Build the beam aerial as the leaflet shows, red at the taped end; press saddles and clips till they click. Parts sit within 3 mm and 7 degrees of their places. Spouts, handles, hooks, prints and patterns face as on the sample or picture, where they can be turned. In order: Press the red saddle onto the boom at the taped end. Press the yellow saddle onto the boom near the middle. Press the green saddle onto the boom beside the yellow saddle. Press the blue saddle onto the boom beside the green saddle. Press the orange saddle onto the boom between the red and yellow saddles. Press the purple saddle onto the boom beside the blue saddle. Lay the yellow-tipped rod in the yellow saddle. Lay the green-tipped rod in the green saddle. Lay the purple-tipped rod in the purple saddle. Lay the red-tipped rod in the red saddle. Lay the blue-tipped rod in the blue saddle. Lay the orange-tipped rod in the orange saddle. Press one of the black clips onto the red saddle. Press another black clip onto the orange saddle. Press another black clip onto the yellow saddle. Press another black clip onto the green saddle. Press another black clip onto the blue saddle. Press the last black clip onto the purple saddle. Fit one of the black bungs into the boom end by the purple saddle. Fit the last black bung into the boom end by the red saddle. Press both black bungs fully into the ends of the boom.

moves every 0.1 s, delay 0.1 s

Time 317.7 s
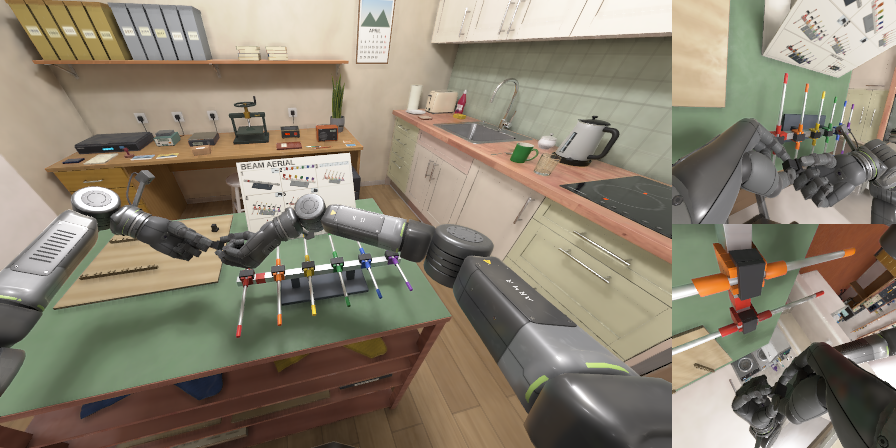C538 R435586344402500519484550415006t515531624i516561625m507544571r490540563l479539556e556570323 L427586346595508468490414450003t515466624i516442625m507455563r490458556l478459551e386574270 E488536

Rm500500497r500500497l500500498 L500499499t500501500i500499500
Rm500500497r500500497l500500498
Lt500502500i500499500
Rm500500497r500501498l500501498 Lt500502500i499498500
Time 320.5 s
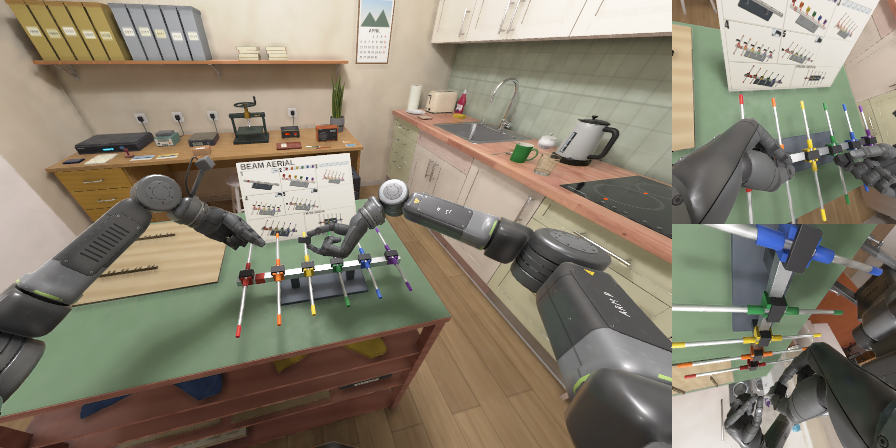C538 R491589354400503504500581441007t515531624i515561625m507545563r490543556l478541551e597565312 L457590352578557473513444418000t515461625i517448626m506457575r490460566l479461560e390572276 E488536

R560502512514494500500 L541502504513507514500t501495498i501506498m501500497r500499498l500500498
R560502513514495500500 L542501504513507514500i501506498r500500497
R560502512514495500500 L542502504513507514500m500500497r500500497l500500497
R559502512514494501500 L542502504513508514500m500500497r500500497
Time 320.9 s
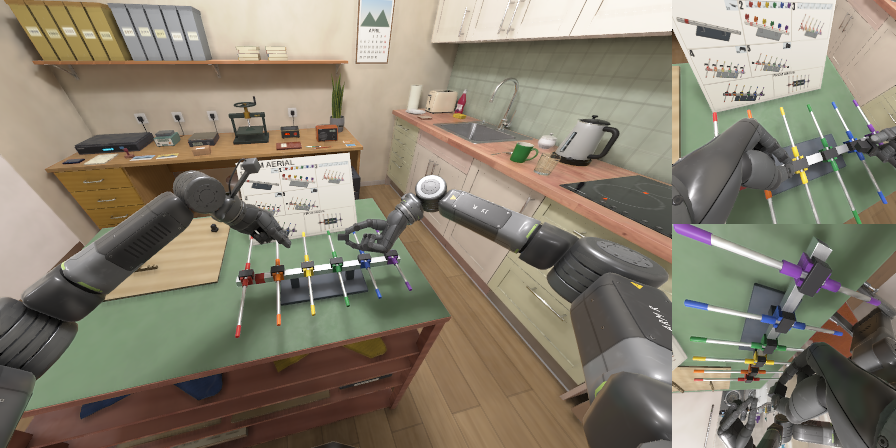C538 R515590359400503497504590458007t515531624i515561625m507545563r490543556l478541551e606564305 L473591354563575478513462408000t515460624i517449626m507457572r490460564l479461558e398569284 E488536

R559503512514494501500 L541503504512508514500t500495499r500499498l500499498
R559503512514494502500 L541503504511508515500t500496499m500500498r500499498
R558503512514495502500 L541503503510508515500e535485520
R556509511513495503500 L541503503510509515500i501504498e537484519
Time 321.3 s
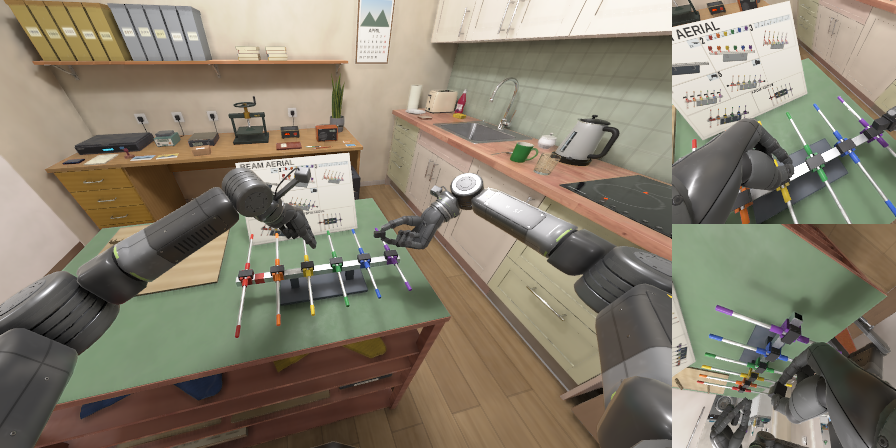C538 R539592364401502489505597476007t515531624i515561625m507545563r490543556l478541551e611564300 L488594357544588485509479403000t515460625i517449626m506456569r490459561l478460555e411565292 E488536

R552519511513495503500 L541503503510510515500
R540532508513495503500 L541505503509510515500t500496498
R523543505513495503500 L541506504508510516500i500504499
R507546501509496502500e492516503 L539508503508509515500e546484510
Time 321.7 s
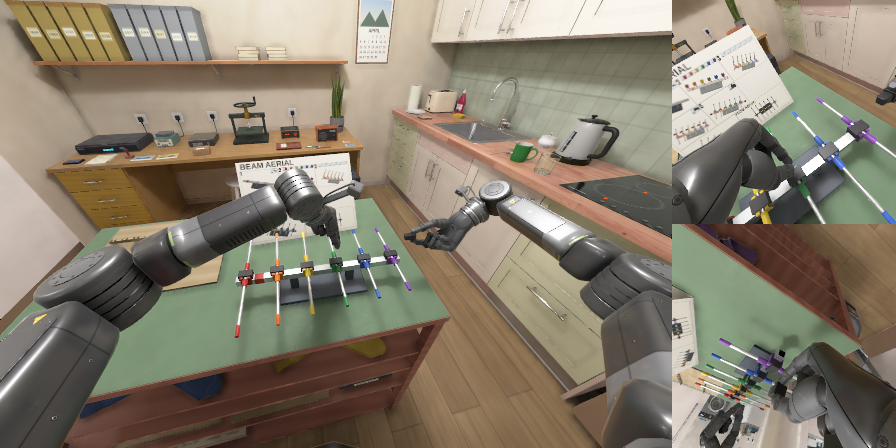C538 R558604369402500482501600495007t515531624i515561625m507545563r490543556l478541551e610569299 L506596360520598493497493400000t515460624i517448625m506456568r490459561l478460555e427560298 E488536

R497540499505498501500 L536510502507509515500e545479508
R493528498 L529511502506508512500e539484505
R493518497 L522512501504506509500t501497499
R496509498 L513512500503503506500
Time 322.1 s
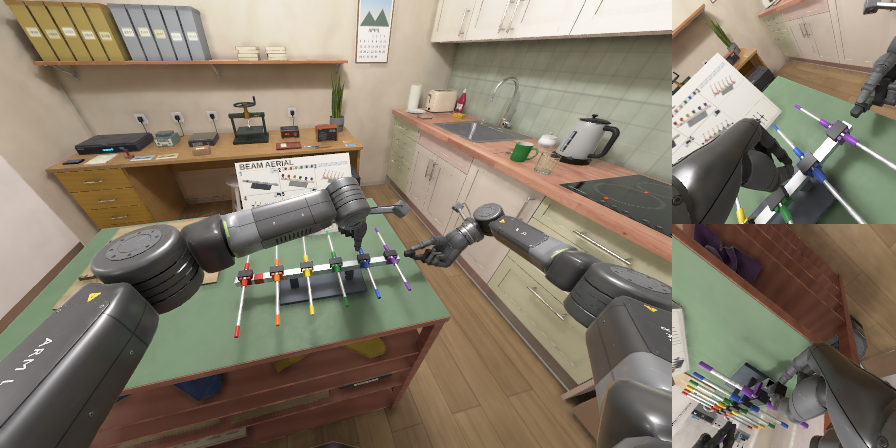C538 R557616368402499480499600500007t515531624i515561625m507545563r490543556l478541551e607573300 L517601361504600498487499401000t515460624i517449625m506456568r490459561l478460555e441555301 E488536

R498504499 L507510499i501504499
L502507499
L500504499
hold
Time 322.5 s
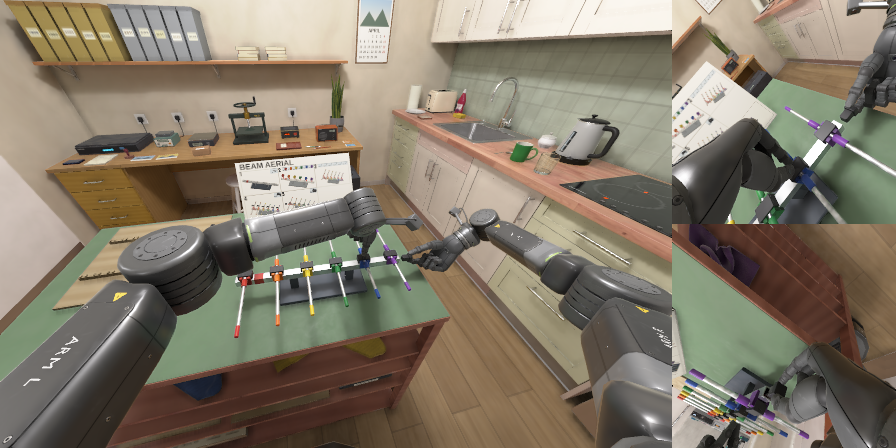C538 R557618368402500480500600500007t515531624i515561625m507545563r490543556l478541551e607574300 L519605361499600500486500401000t515461624i517449625m506456568r490459561l478460555e444556301 E488536

hold
R499498498
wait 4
R498499499 L498499498
R497498498 L497500498t500497499
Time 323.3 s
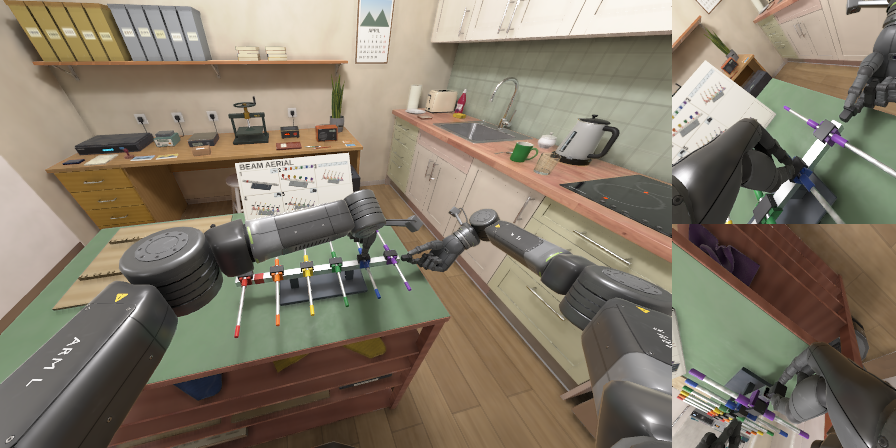C538 R556618368402500480500600500007t515531624i515561625m507545563r490543556l478541551e607574300 L519605361500600500486500401000t515461624i517449625m506456568r490459561l478460555e444556301 E488536

R497498498 Li501503499
L498499499
L499498499500501500500i500502499
hold
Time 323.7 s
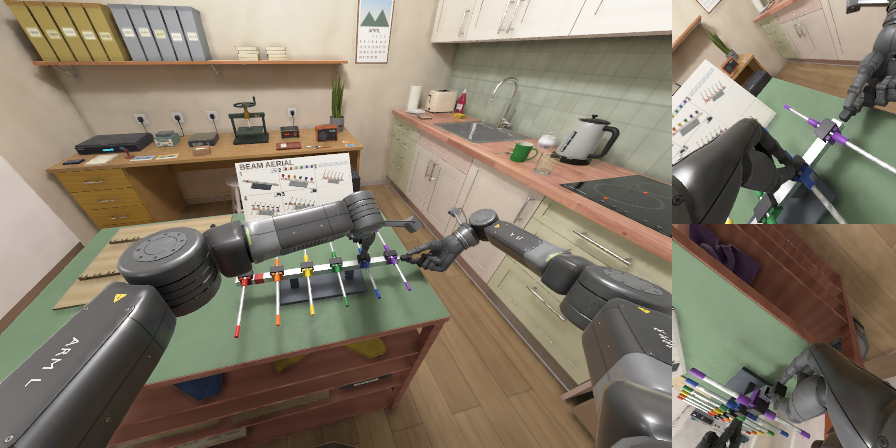C538 R556618368402500480500600500007t515531624i515561625m507545563r490543556l478541551e607574300 L519605361500600500485500401000t515462624i518451625m506456568r490459561l478460555e444556301 E488536

Lt500497499i500500499
Lm500500501r500500501
Lt500496498
L499499498
Rt501516495i502486495
R498499499t501517495i503485495 L499501498m500500499r500500499
R497500500500499499500i503484495 L499503498
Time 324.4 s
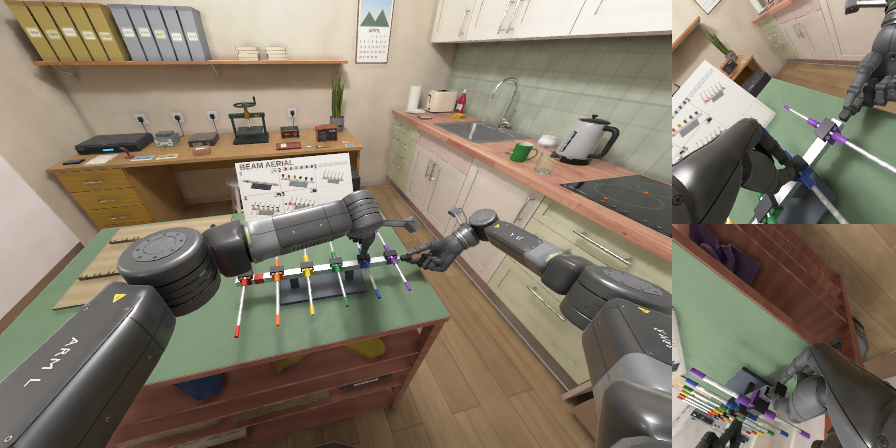C538 R556618368402500480500600500007t515531624i516561625m507545563r490543556l478541551e607574300 L519605361500600500485500401000t515463624i518452625m506456569r490459561l478460555e443557301 E488536

R496500500 L499504499
R497499499501499500500 L499505499
R497498498 L499504499i500499500
R497498498 L499504498
